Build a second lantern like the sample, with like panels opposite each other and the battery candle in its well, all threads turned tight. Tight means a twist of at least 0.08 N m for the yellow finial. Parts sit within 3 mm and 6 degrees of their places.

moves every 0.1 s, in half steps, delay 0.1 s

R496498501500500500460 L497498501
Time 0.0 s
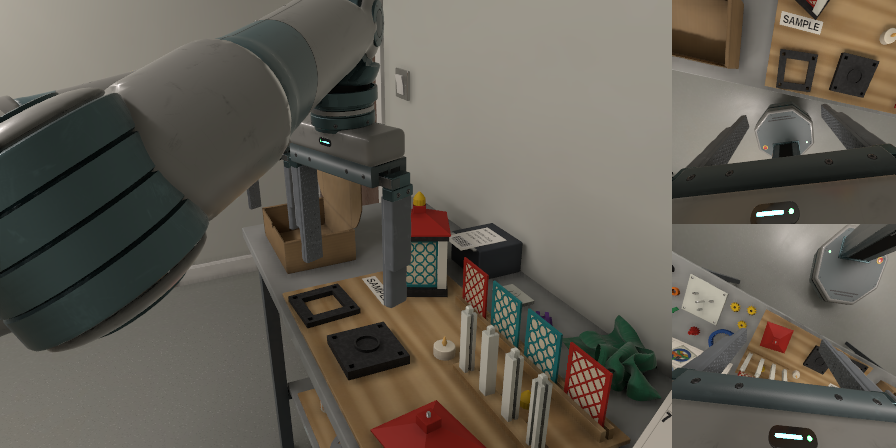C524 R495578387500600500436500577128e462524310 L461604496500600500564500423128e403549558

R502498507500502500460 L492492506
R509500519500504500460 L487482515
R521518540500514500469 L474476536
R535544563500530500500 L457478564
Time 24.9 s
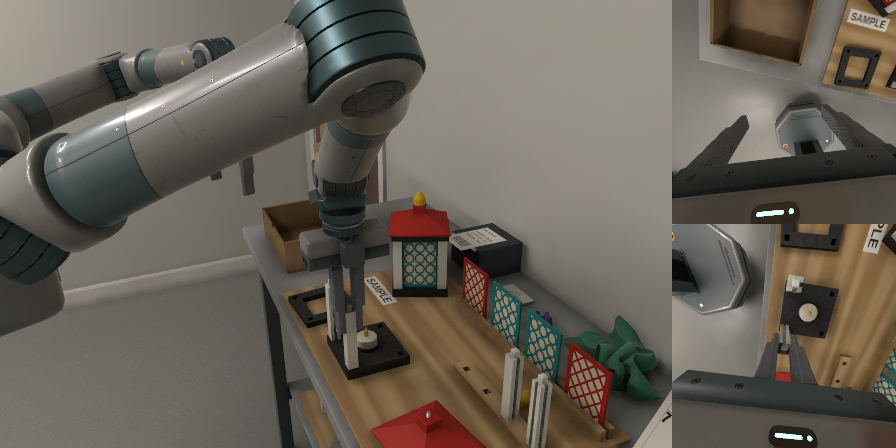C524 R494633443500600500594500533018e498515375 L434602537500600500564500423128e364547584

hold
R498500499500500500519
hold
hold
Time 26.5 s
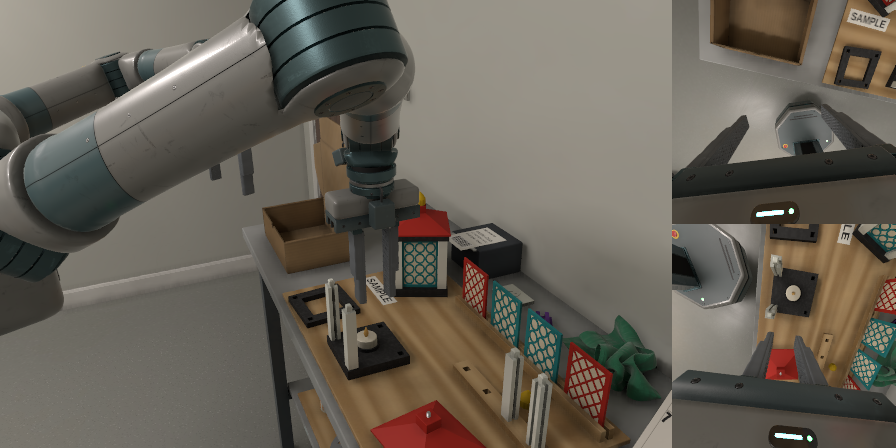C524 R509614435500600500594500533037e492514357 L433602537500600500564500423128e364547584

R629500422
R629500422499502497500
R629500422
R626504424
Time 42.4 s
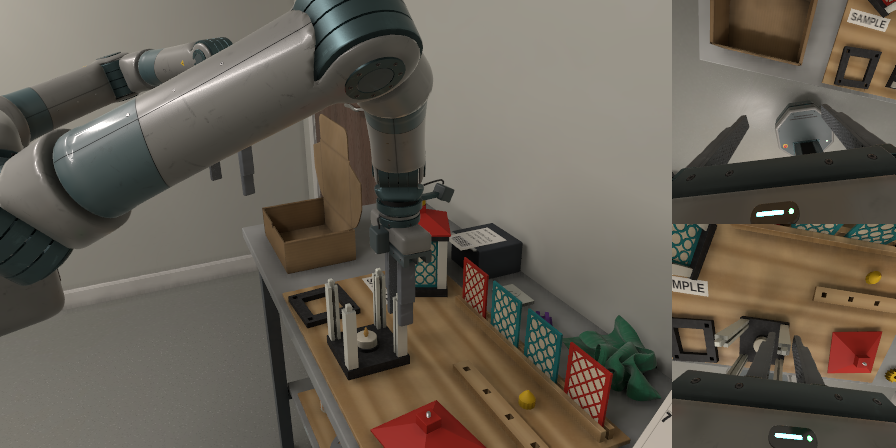C524 R515633450500600500533500405031e498513385 L434602537500600500564500423128e364547584

R496480499
R496460499
R500426500
R504400499500504500500e479464473
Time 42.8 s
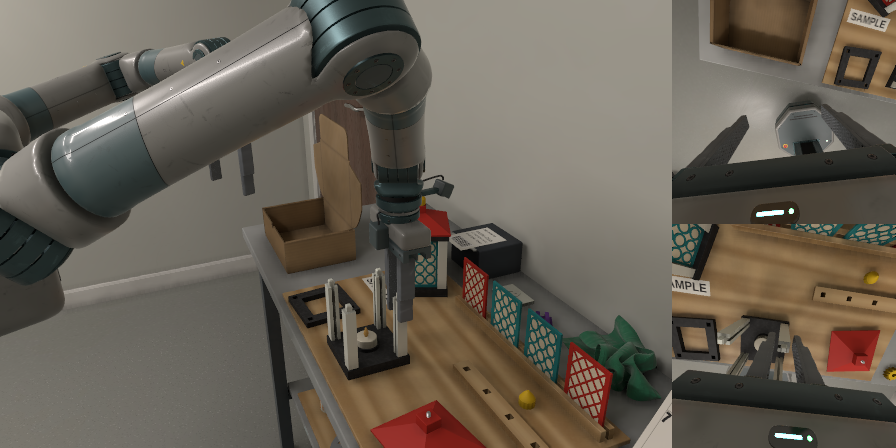C524 R515629450500600500533500405031e497510384 L434602537500600500564500423128e364547584

R530404492500522500500e481470473
R558424482500546500500e489484482
R585460474500568500500e501500498
R601486471500582500500e507510511
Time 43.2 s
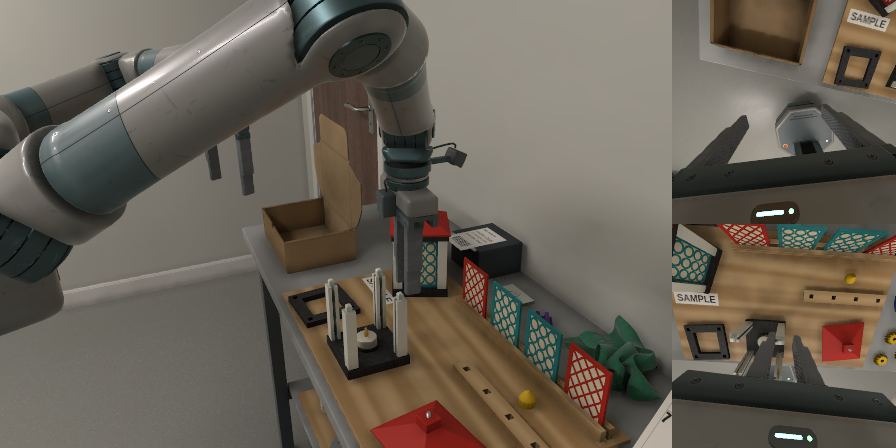C524 R522616449500600500515500401031e494506379 L433602537500600500564500423128e364547584

R608502468498590499500e514520521
R608508468498594499500
R608510468499594497500
R608510468501594498500
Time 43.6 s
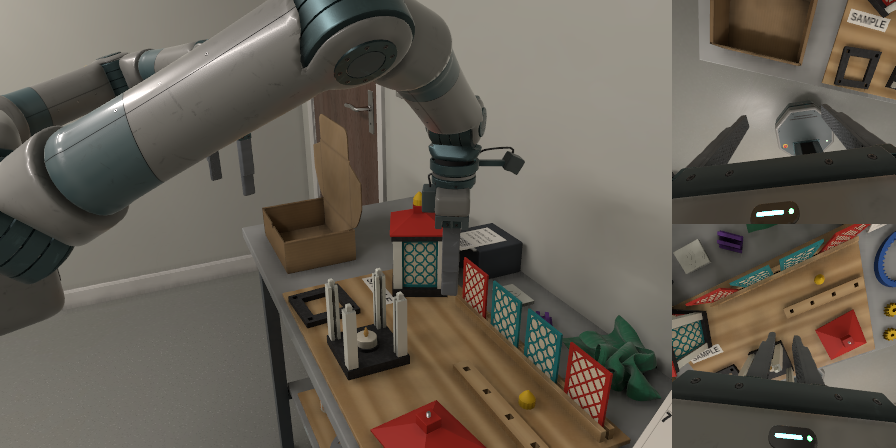C524 R538617445499600500468500405031e496509382 L434602537500600500564500423128e364547584

R608510468501594498500
R608512468501596498500
R609512471499594497500
R608516470499592497500
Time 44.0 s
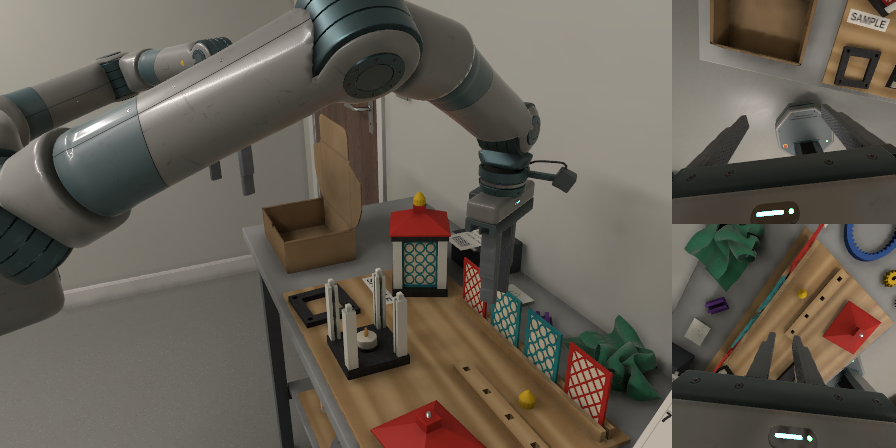C524 R555619440499600500426500432031e499514387 L434602536500600500564500423128e364547584

R594532475499580497500
R576552477499562497500
R548564486501540498500
R526566491
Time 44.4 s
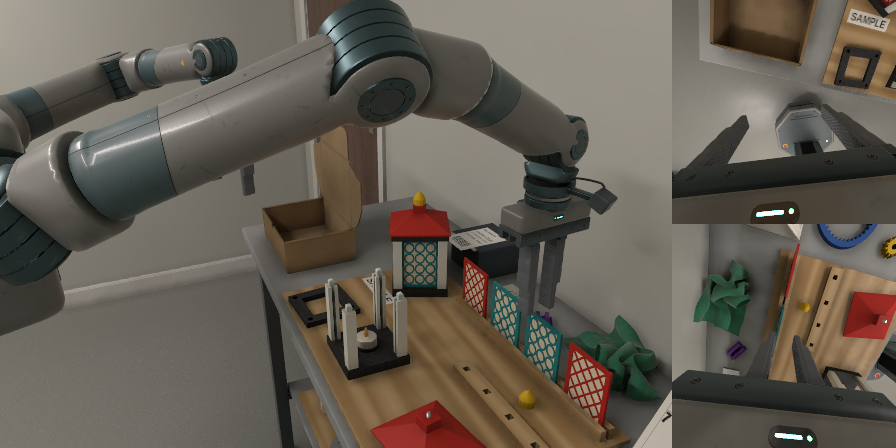C524 R569626437499600500407499464031e503523395 L434602537500600500564500423128e364547584

R509556497e515548513
R501542498e512538508
R498526499
hold
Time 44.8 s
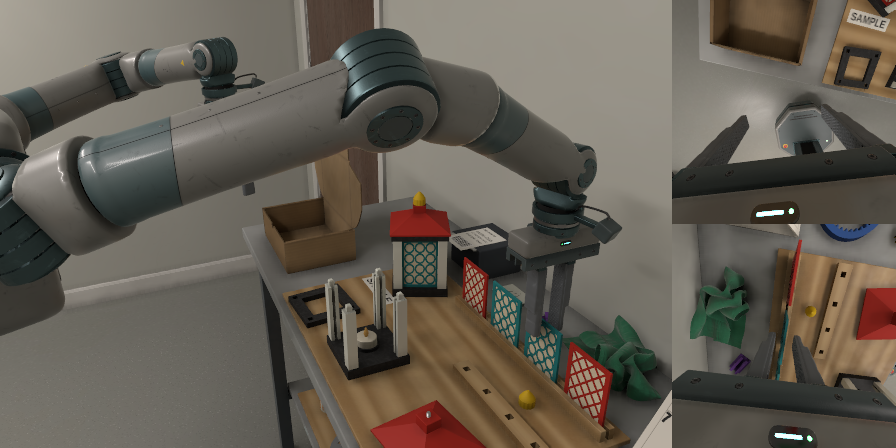C524 R570634436500600500406500467031e505528395 L434602536500600500564500423128e364547584

hold
hold
hold
R496498501498500499470
hold
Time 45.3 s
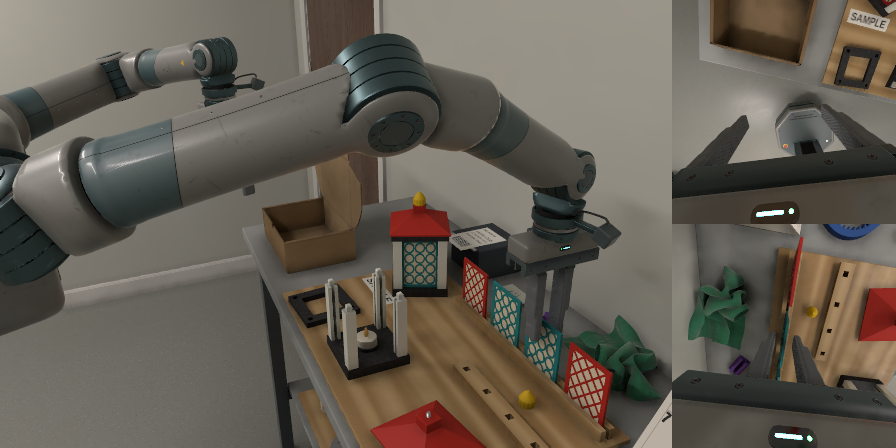C524 R570635437500600500406500467031e505529395 L434602537500600500564500423128e364547584

hold
R496498499500500500500
R496496499
R496482499
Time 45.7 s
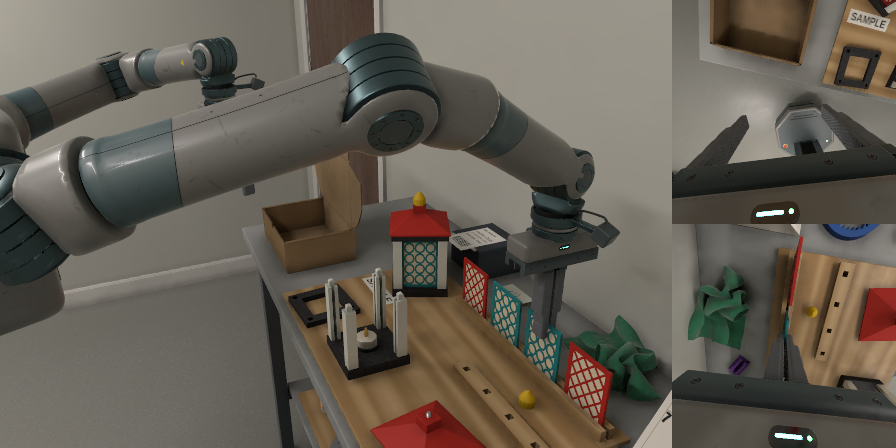C524 R570635437500600500406500467003e505529396 L433602537500600500564500423128e364547584

R496464499
R491434501500496500500
R482408503500488500500
R456394507500466500500
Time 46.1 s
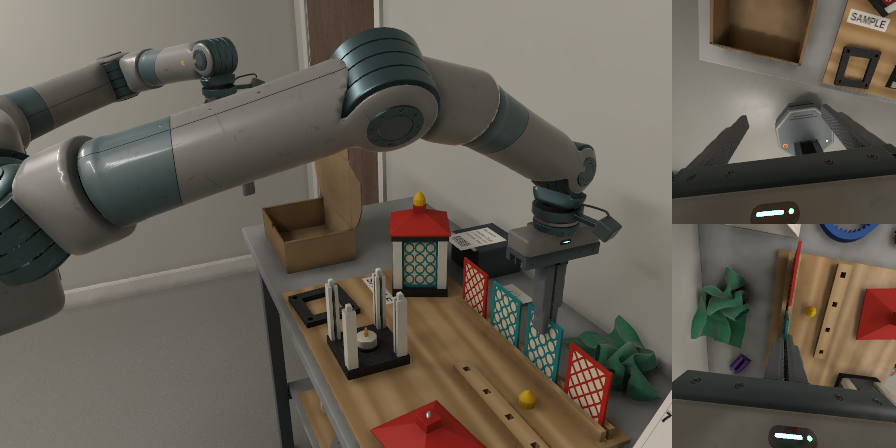C524 R570630437500600500406500466003e503524394 L434602537500600500564500423128e364547584

R427396511500444500500
R401412515500426500500e466424448
R381426520500416500500e465432443
R372438521499412502500e471456432
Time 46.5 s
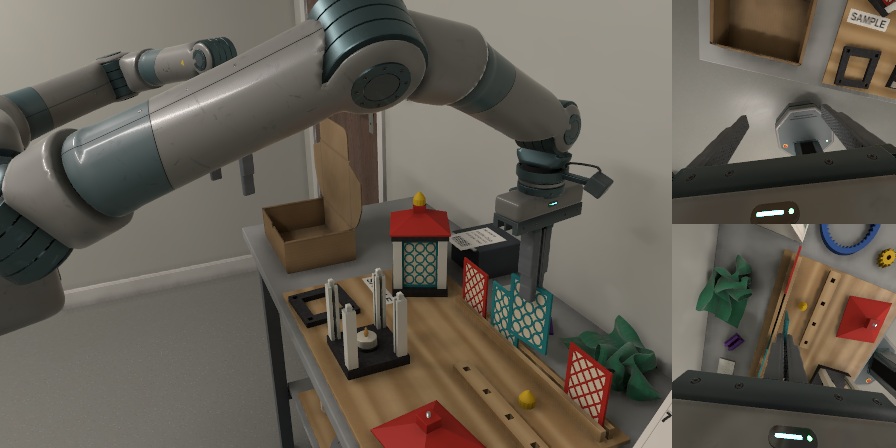C524 R560615438500600500419500442003e498512386 L433602536500600500564500423128e364547584

R368444522499408502500e474466434
R367446524499408502500e475472438
R368446522499408502500e475472451
R367446524499408502500e475472459
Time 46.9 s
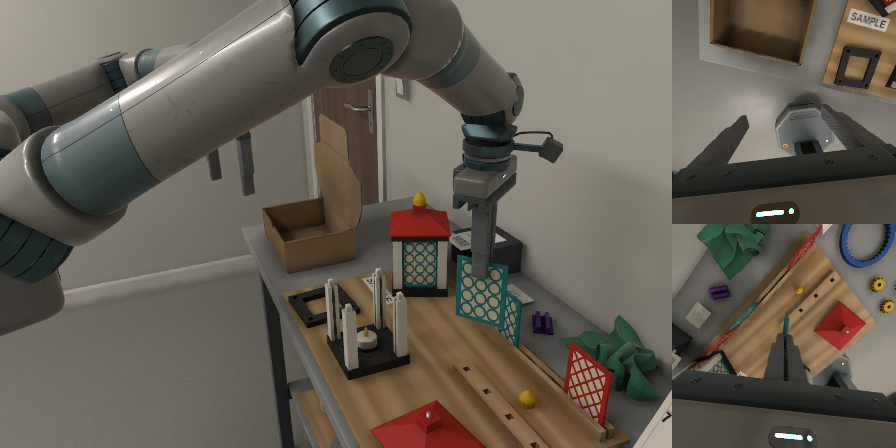C524 R541607441500600500454500411003e493506376 L434602537500600500564500423128e364547584

R366446521499408502500
R370448523499410502500
R375452520499416502500
R385462519499428502500
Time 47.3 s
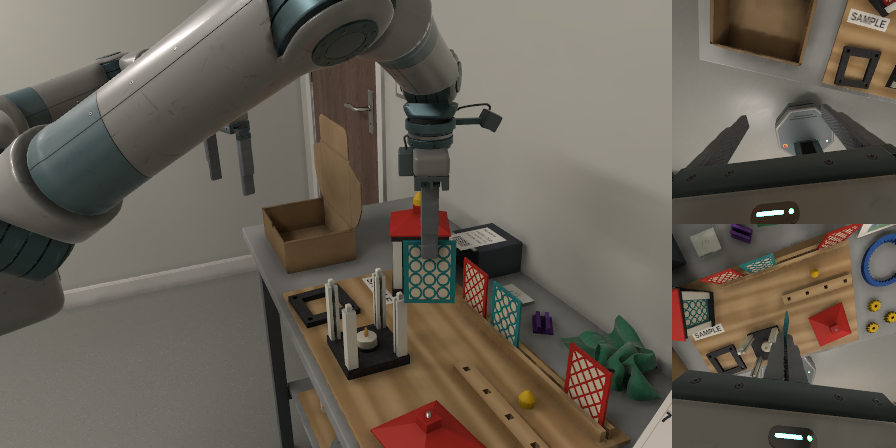C524 R521599444500600500501500400003e489501370 L433602537500600500564500423128e364547584

R400474517499444502500
R425494512499462502500
R447512509
R469520505
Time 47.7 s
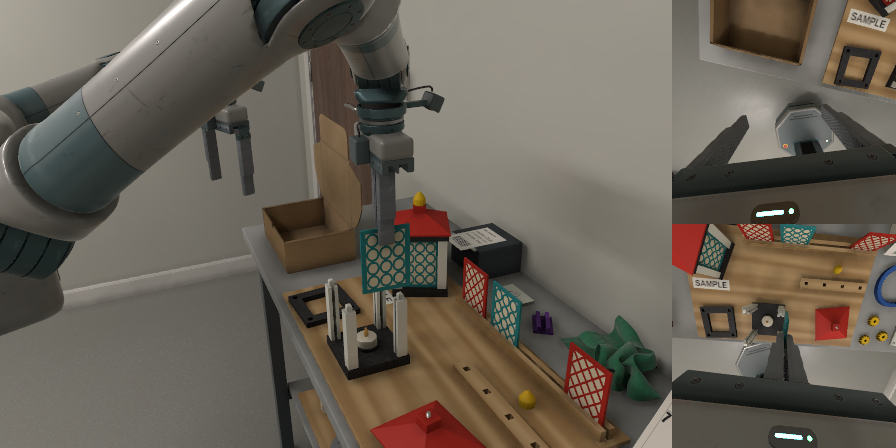C524 R507596446500600499530499405003e487498369 L433602537500600500564500423128e364547584

R485520502502496501500
hold
hold
hold
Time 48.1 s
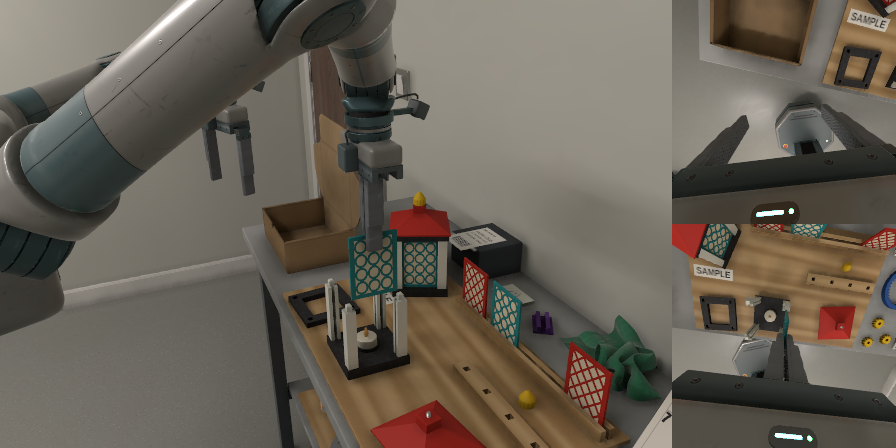C524 R504599447500600500532500405003e488499369 L434602537500600500564500423128e364547584

hold
hold
R497502501
R497504501
R496508499e508510507
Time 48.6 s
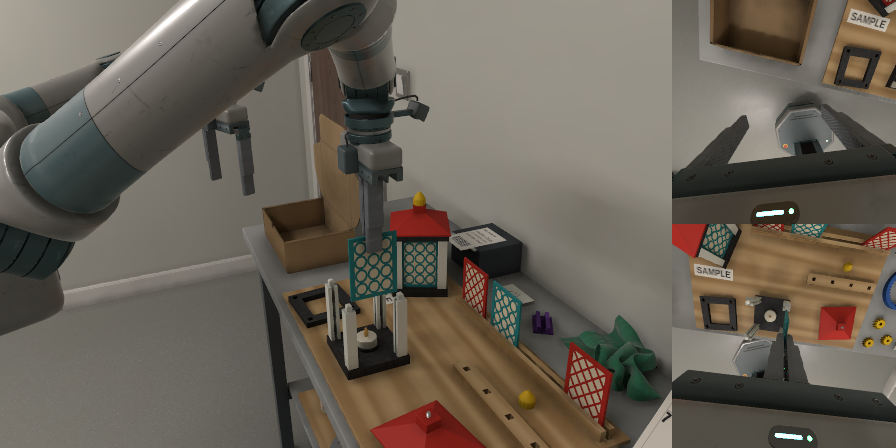C524 R504599447500600500532500405003e488499370 L433602537500600500564500423128e364547584

R496510499e508510507
R496510499e508510507
R498512499e508508509
R498512499e507508511
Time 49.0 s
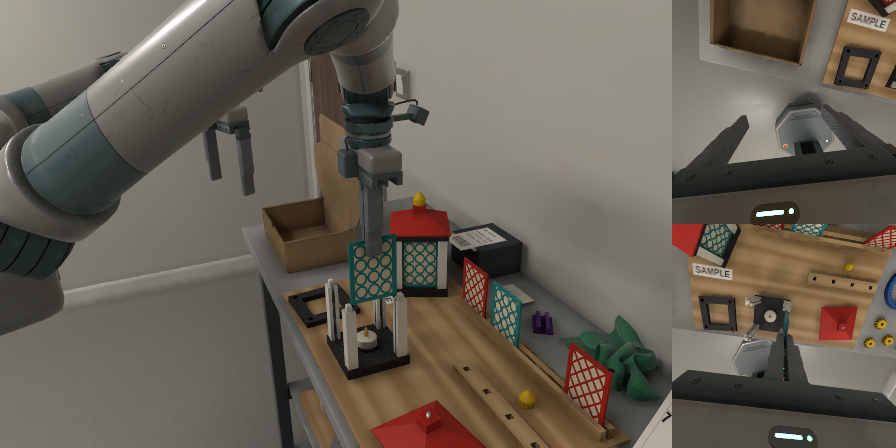C524 R504601447500600500532500405003e489500370 L433602537500600500564500423128e364547584

R498512499e507508511
R496512499e507508511
R496512499e507508511
Re506506508
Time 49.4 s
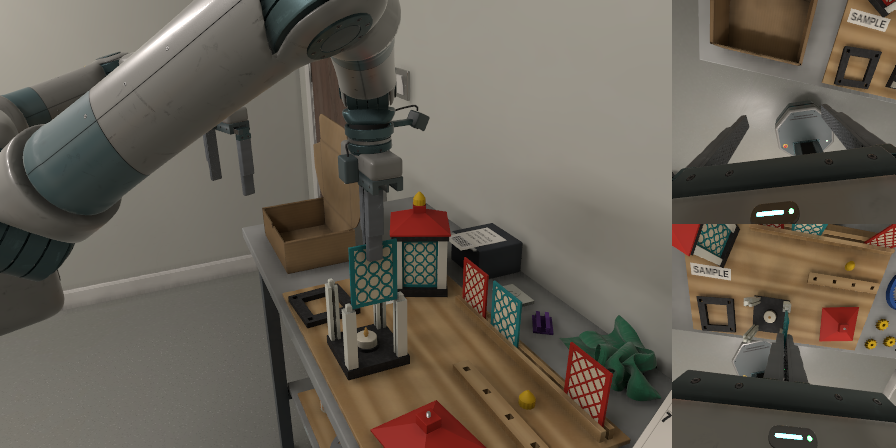C524 R504603447500600500532500405003e489501370 L433602537500600500564500423128e364547584

hold
hold
hold
R497514501
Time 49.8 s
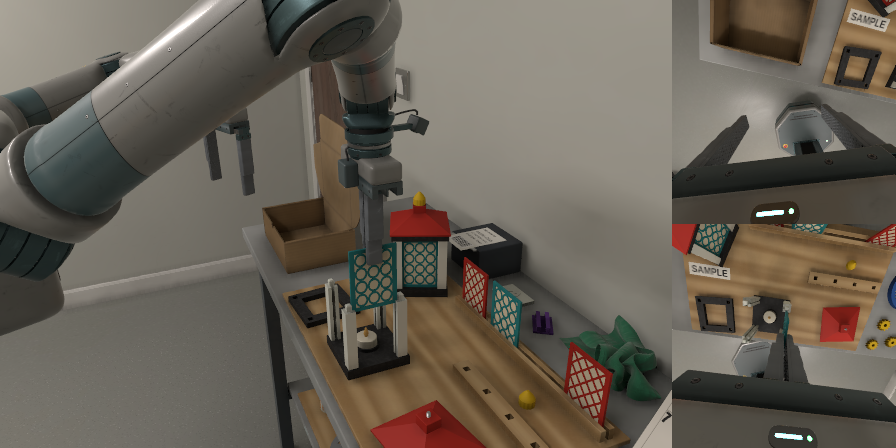C524 R504604447500600500532500405003e490501370 L433602537500600500564500423128e364547584

R498530499
R498556499
R498574499
R498588499
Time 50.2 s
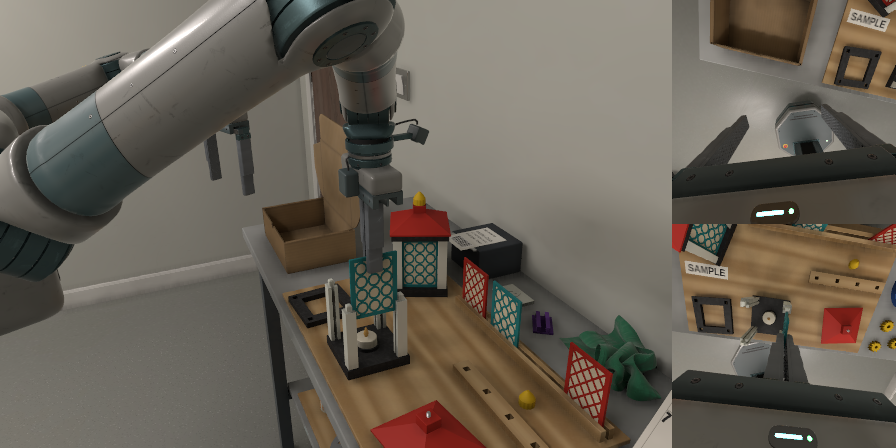C524 R504611447500600500533500405003e492504372 L433602537500600500564500423128e364547584

R498594499501500498500e532542533
R496590499e530542532
R496580499e527540529
R496562499
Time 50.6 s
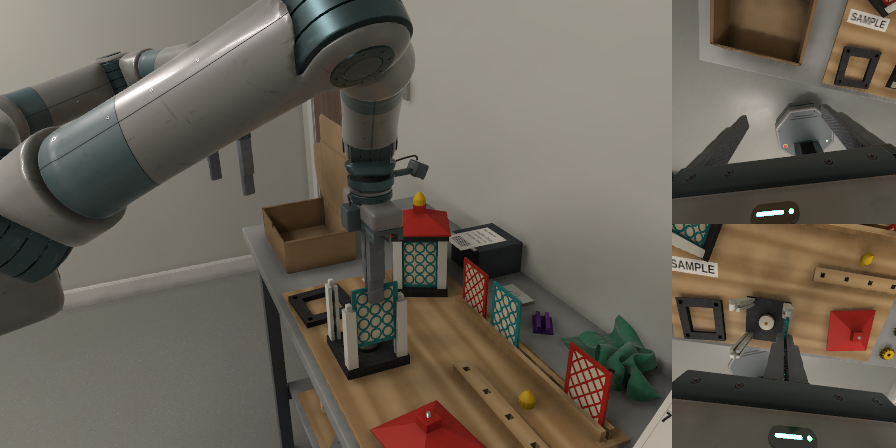C524 R504625447500600500533500405003e496509377 L434602537500600500564500423128e364547584

R496542499
R496524499
hold
hold
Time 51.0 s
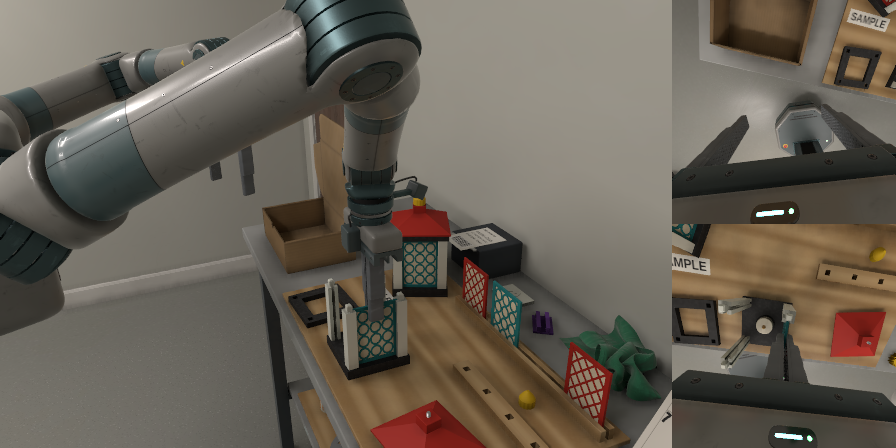C524 R504630447500600500533500405003e497512379 L433602537500600500564500423128e364547584

hold
R498500499500500500521
hold
hold
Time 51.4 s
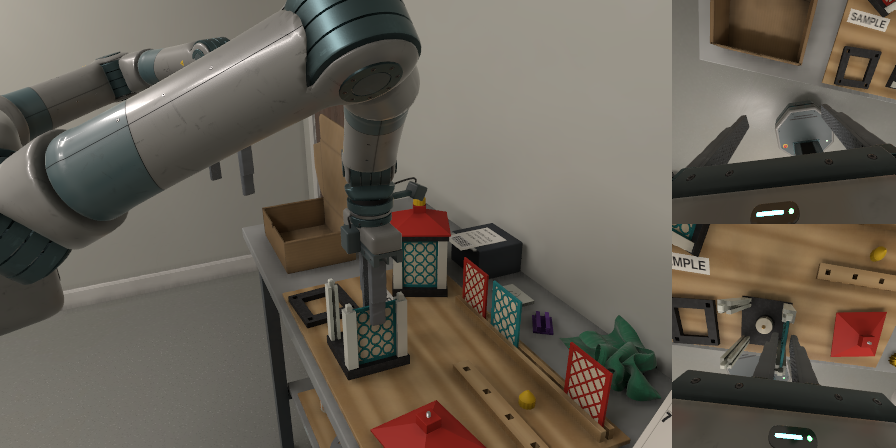C524 R504631447500600500533500405024e497512379 L433602537500600500564500423128e364547584

hold
R498494499
R498478499
R501458498
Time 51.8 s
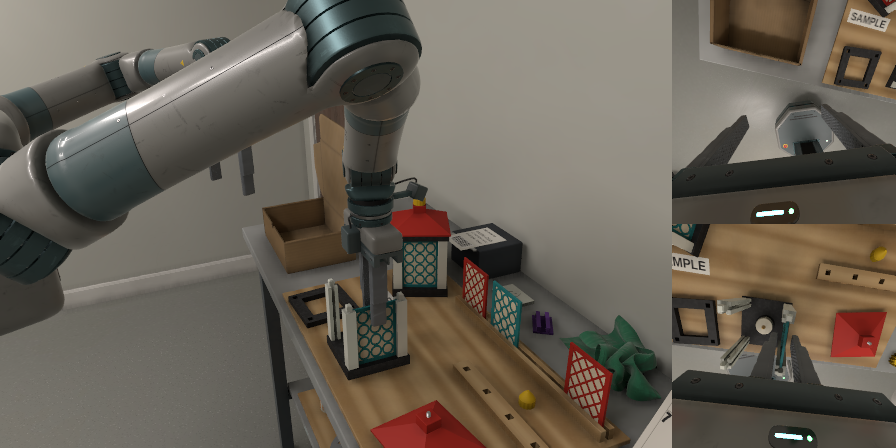C524 R504630447500600500533500405024e497512378 L433602537500600500564500423128e364547584

R515430492500494500500
R538416480500484500500
R572428464500462500500
R604454448500440500500
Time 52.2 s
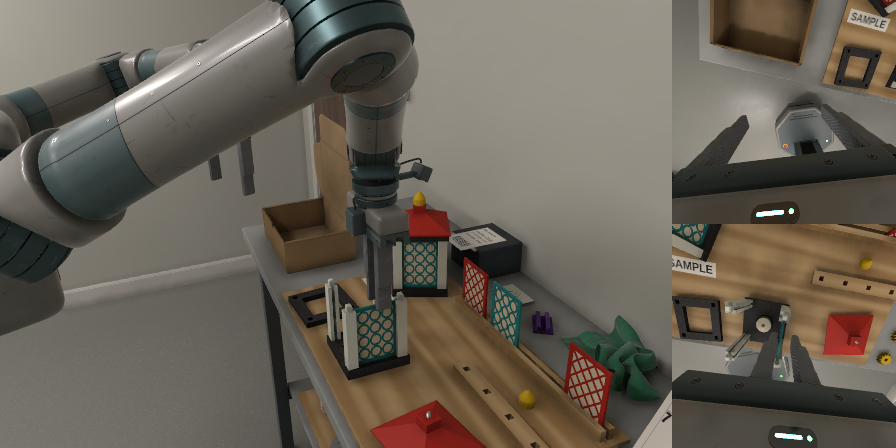C524 R509619445500600500539500408024e494509372 L433602537500600500564500423128e364547584

R626480436498424499500e513556443
R639492430498414499500
R641498429498408499500
R642498427500406500500
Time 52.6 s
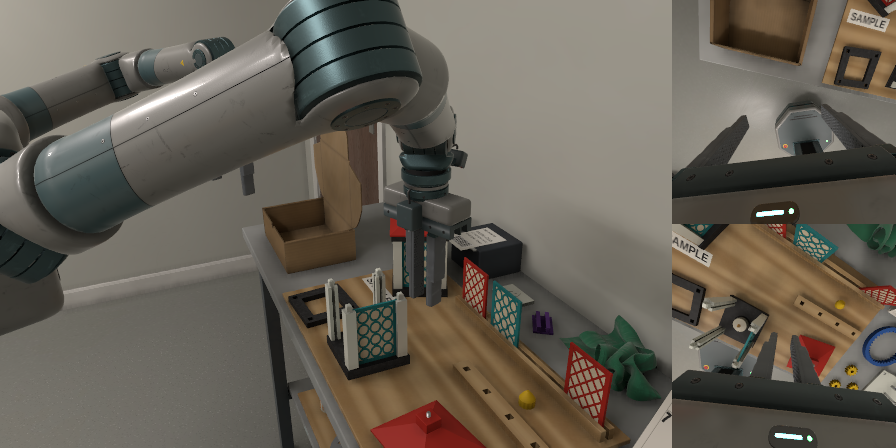C524 R529617436500600500573500431024e496517364 L434602537500600500564500423128e364547584

R641498429501406498500
R641498429501406498500
R641500429499404497500
R643500429499404497500
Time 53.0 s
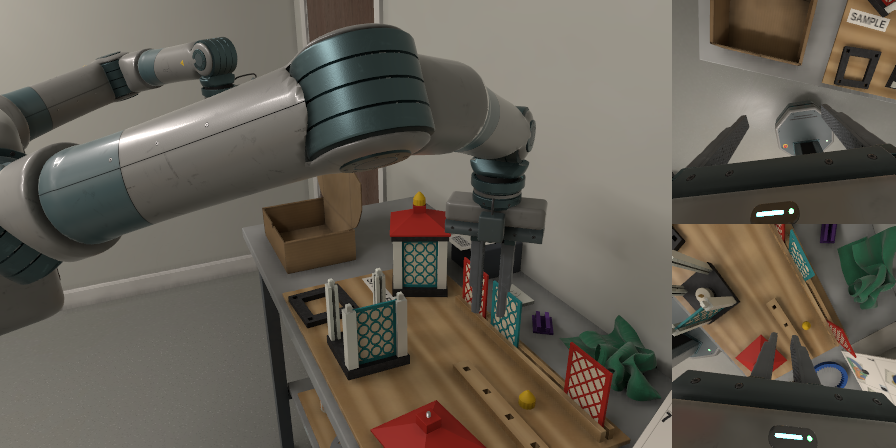C524 R551617425499600500596501474024e499525362 L434602536500600500564500423128e364547584

R641506430499406497500e530544553
R633514434501412498500e531540570
R609538446499428497500e531542576
R579562462499448497500e528546571
